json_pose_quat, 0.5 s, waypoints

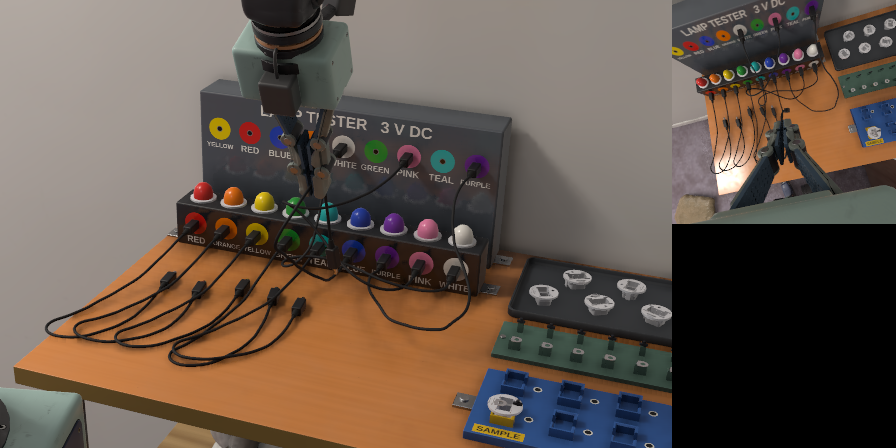R 509 -219 205, 39 -10 -92, -24 -97 0, 2. Camera -472 -319 610, 90 7 -42, 9 -100 2
{"arm": {"position": [0.509, -0.219, 0.205], "rotation": [0.024, 0.972, -0.119, 0.202], "gripper": 0.002}}

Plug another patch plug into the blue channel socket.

{"arm": {"position": [0.481, -0.242, 0.135], "rotation": [0.029, 0.969, -0.120, 0.214], "gripper": 0.000}}
